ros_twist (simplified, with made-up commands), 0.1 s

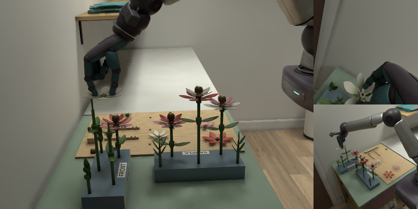R 701 268 289, 0 7 -100, 100 -1 0, 14, tips 15 26 126, 15 66 127, 7 44 69, -10 40 61, -22 40 55. Base. Camera 572 1075 532, 0 -94 -33, -100 1 -4

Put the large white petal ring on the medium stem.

twist: {linear: {x: -0.001, y: 0.003, z: -0.085}, angular: {x: -0.04, y: 0.01, z: 0.03}}
gripper: {position: 0.000}
thumb: {thumb_x: 0.000, thumb_y: 0.000, thumb_z: 0.000}
index: {index_x: 0.000, index_y: 0.000, index_z: 0.000}
middle: {middle_x: 0.000, middle_y: 0.000, middle_z: 0.000}
ring: {ring_x: 0.000, ring_y: 0.000, ring_z: 0.000}
little: {little_x: 0.000, little_y: 0.000, little_z: 0.000}
cmd_vel: {linear: {x: 0.000, y: 0.000}, angular: {z: 0.00}}
